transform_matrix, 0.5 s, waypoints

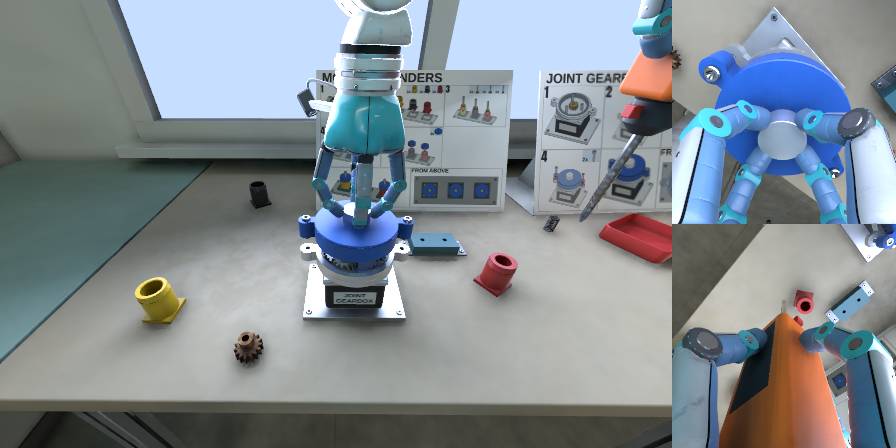R 374 -243 1164, 0 0 -100, 100 0 0, 35, tips 0 -24 122, 23 0 122, 0 24 122, -25 0 122. L 427 -26 998, -2 2 -100, 100 -1 -2, 28, tips 0 20 123, 21 0 123, 0 -22 123, -20 0 123. Base. Head 0 35. Camera 165 0 1160, 82 0 -58, 0 -100 0
right matrix: 0.004 1.000 -0.003 0.374 1.000 -0.004 -0.002 -0.243 -0.002 -0.003 -1.000 1.164; gripper: 0.035; thumb: 0.000 -0.024 0.122; index: 0.023 0.000 0.122; middle: 0.000 0.024 0.122; ring: -0.025 0.000 0.122
left matrix: 0.006 1.000 -0.021 0.427 1.000 -0.006 0.019 -0.026 0.019 -0.021 -1.000 0.998; gripper: 0.028; thumb: 0.000 0.020 0.123; index: 0.021 0.000 0.123; middle: 0.000 -0.022 0.123; ring: -0.020 0.000 0.123
base: 0.000 0.000 0.000
head: 0.001 0.613

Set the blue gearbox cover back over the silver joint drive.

right matrix: 0.004 1.000 -0.002 0.373 1.000 -0.004 -0.003 -0.243 -0.003 -0.002 -1.000 1.165; gripper: 0.020; thumb: 0.000 0.002 0.108; index: -0.012 -0.002 0.099; middle: 0.000 -0.012 0.098; ring: 0.012 -0.002 0.097
left matrix: 0.006 1.000 -0.018 0.427 1.000 -0.006 0.018 -0.026 0.018 -0.018 -1.000 0.980; gripper: 0.013; thumb: 0.000 0.007 0.117; index: 0.002 -0.001 0.113; middle: 0.000 -0.001 0.113; ring: -0.001 -0.001 0.113
head: 0.004 0.612
